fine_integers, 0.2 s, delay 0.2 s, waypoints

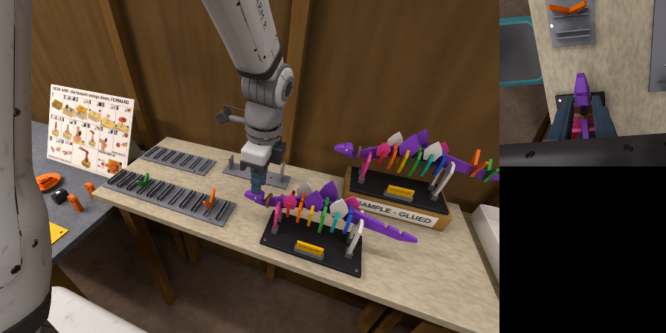R 483 -52 120, 0 4 -100, 100 0 0, 22. Base. Camera 109 -178 471, 74 29 -61, 37 -93 1
48329,-5243,11953,-22014,-21969,-379,2239,0,0,0

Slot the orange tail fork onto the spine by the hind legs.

48135,-4789,14900,-22655,-21308,-386,2133,9,-3,0
